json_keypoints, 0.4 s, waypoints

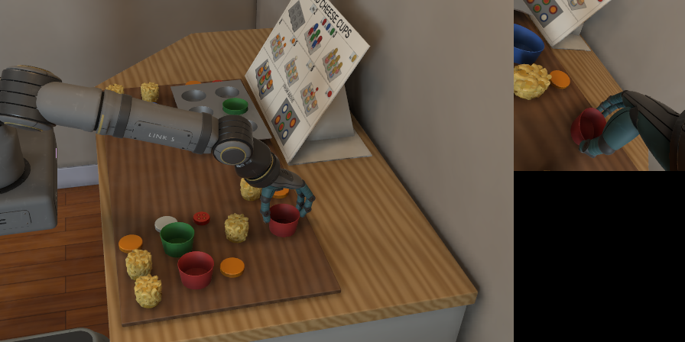R 582 -239 46, 0 0 -100, 99 17 0, 53, tips 13 7 104, 18 72 105, 3 73 106. Base. Camera 286 -1123 788, 22 79 -57, 97 -25 3
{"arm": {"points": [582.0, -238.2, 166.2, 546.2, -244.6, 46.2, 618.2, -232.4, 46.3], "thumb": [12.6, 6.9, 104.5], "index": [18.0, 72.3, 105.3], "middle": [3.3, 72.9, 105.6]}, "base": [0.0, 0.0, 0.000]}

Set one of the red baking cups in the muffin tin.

{"arm": {"points": [581.9, -236.3, 177.0, 553.9, -241.3, 57.0, 610.2, -231.8, 57.0], "thumb": [12.7, 11.5, 104.5], "index": [17.6, 67.2, 105.3], "middle": [3.3, 71.5, 105.6]}, "base": [0.1, 0.1, 0.000]}
